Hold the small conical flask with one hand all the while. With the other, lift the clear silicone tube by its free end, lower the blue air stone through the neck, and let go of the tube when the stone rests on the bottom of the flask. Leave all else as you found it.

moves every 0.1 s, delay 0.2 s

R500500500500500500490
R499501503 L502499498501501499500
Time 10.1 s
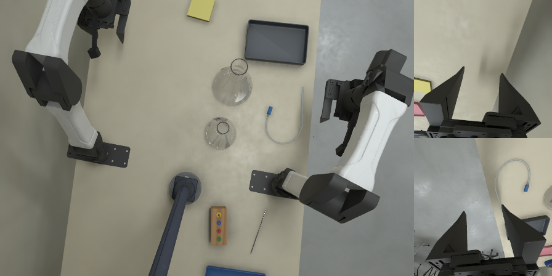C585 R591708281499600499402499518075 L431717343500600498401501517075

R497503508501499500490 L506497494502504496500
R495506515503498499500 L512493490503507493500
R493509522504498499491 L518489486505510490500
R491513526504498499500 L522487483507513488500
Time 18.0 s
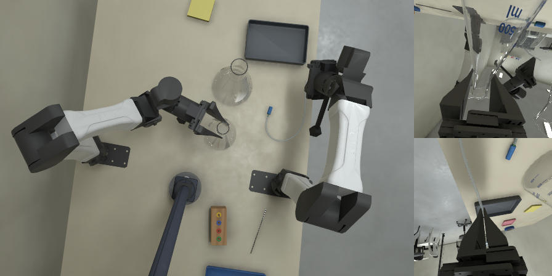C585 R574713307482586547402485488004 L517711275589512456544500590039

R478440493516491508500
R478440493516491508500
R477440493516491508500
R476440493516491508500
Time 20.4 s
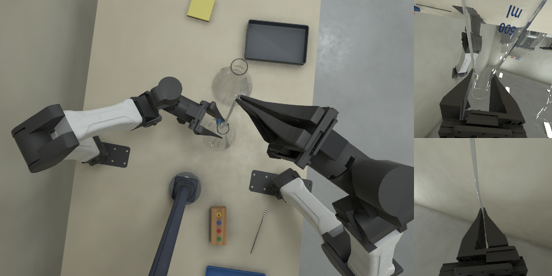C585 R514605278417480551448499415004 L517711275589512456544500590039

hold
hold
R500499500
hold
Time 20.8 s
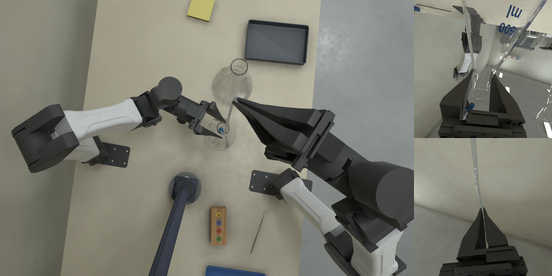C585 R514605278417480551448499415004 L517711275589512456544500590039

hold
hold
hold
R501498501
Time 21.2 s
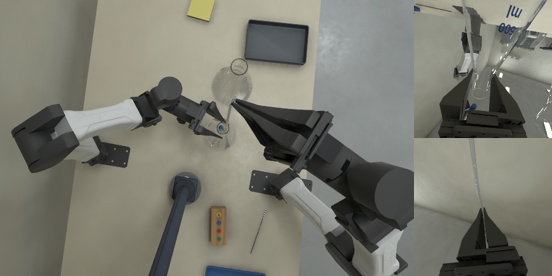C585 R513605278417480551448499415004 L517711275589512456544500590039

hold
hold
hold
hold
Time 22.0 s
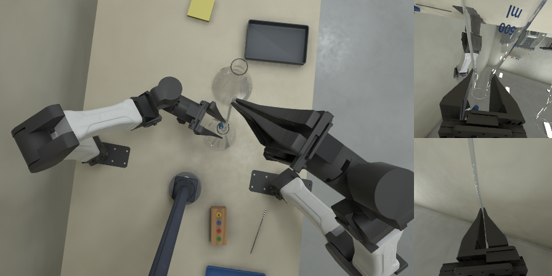C585 R513605278417480552448499415004 L517711275589512456544500590039

R504504499
R508510498
R509514497
R508512497
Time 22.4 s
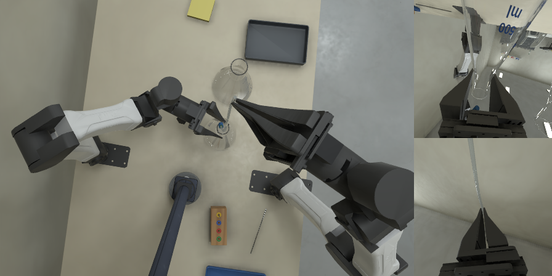C585 R514606278417479552447499415004 L517711275589512456544500590039

R505508497
hold
R501499498501500500500
hold
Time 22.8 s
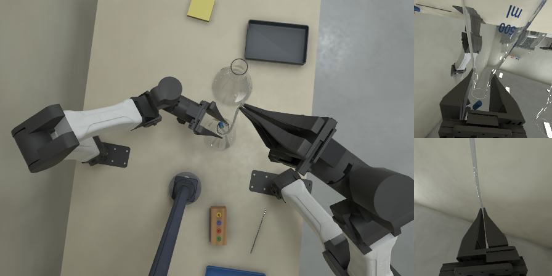C585 R517611277417480552447499415004 L517711275589512456544500590039

hold
hold
hold
R500498498
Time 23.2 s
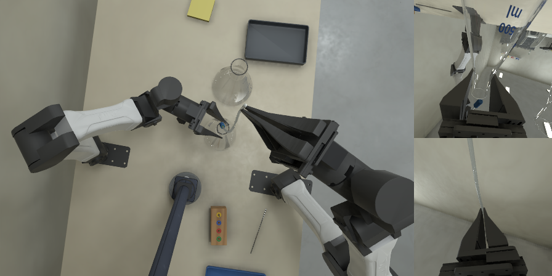C585 R517611277417480552447500415004 L517711275589512456544500590039

hold
hold
hold
hold
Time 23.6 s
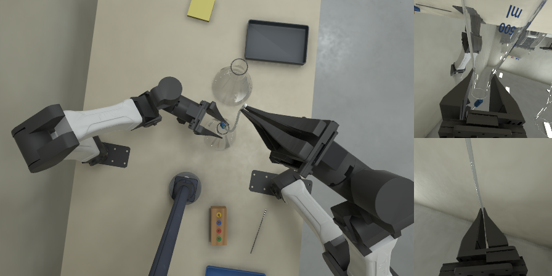C585 R517611277417480552447500415004 L517711275589512456544500590039

hold
hold
hold
hold
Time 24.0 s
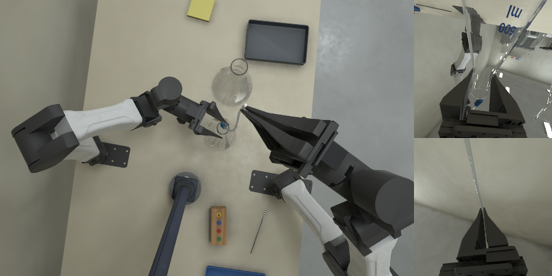C585 R517611277417480552447500415004 L517711275589512456544500590039

hold
hold
hold
hold
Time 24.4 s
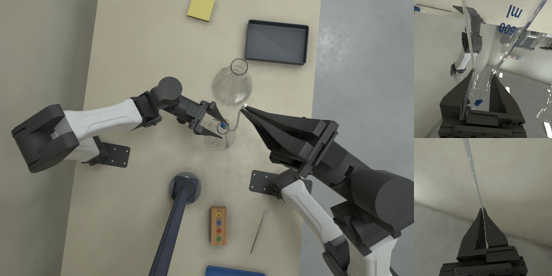C585 R517611277417480552447500415004 L517711275589512456544500590039

hold
hold
R503500492
R504501486
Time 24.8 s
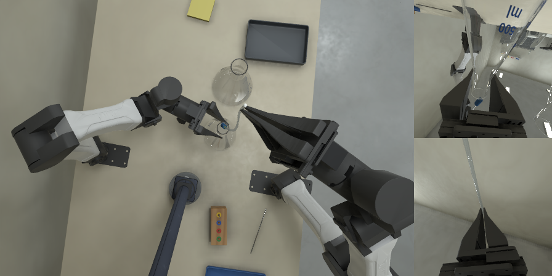C585 R517611277417480552447500415004 L517711275589512456544500590039

R503504490
R502506496
R501506499
R500507501
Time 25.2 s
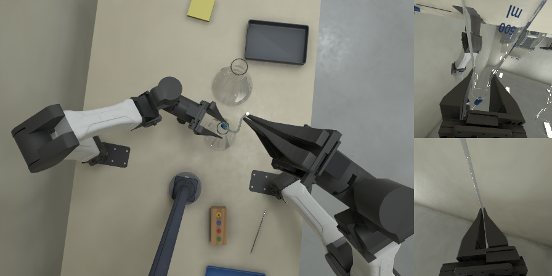C585 R518612273417479551448500415004 L517711275589512456544500590039

R500509503
R499511505
R498512506
R499513507
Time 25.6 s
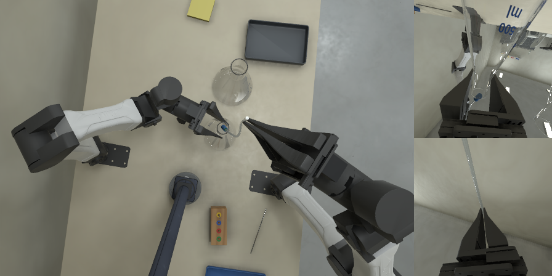C585 R518615273417480552447500415004 L517711275589512456544500590039

R499515506
R499516505
R498516504
R498517504
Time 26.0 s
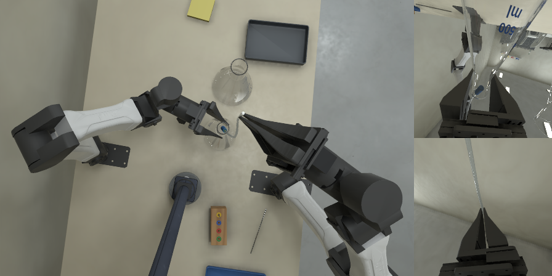C585 R517621276417480553446500416004 L517711275589512456544500590039

R498517504
R498517504
R499517503500501500500
R499518503
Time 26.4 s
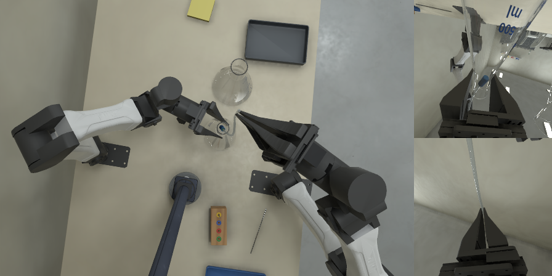C585 R516627278417480553446500416004 L517711275589512456544500590039

R499519503501502501500
R499520502501503501500
R499523501501503500500
R500524501501503500500
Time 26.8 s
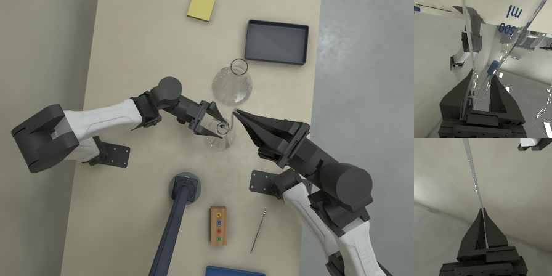C585 R516635279418480554445500417004 L517711275589512456544500590039

R501529501501504500500
R501532501501505501500
R501533499501505501500
R502533497501505500500
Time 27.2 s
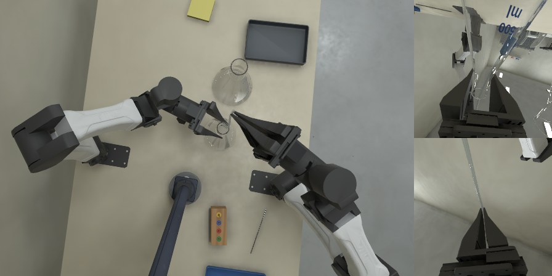C585 R516647280421480558441500419004 L517711275589512456544500590039

R506529495501504500500
R511525495501504501500
R518520494501504501500
R522515493
